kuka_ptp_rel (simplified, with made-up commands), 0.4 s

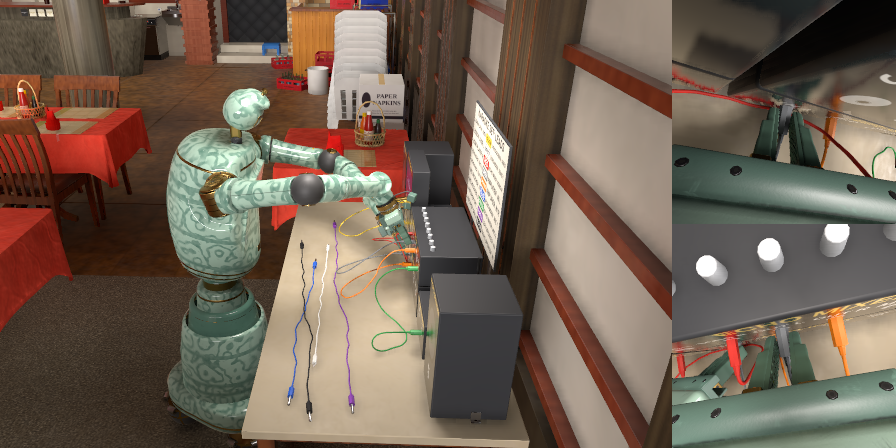R joints 120 28 -117 85 -117 69 -137, 667 -167 158, 49 -1 -87, 0 -100 1, 13. L joints 93 5 -96 63 -128 54 -120, 669 -68 63, 49 -37 -79, -1 -91 42, 14. Torso joints 248. Base. Camera 504 -1852 1013, -4 90 -43, 100 4 0

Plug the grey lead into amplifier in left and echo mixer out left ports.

R: PTP_REL {A1 0.29, A2 0.38, A3 -0.11, A4 0.96, A5 -0.34, A6 0.13, A7 0.56}
R: GRIP(0.4)
L: PTP_REL {A1 0.18, A2 0.54, A3 -0.29, A4 1.65, A5 -0.93, A6 0.29, A7 1.44}
L: GRIP(0.1)
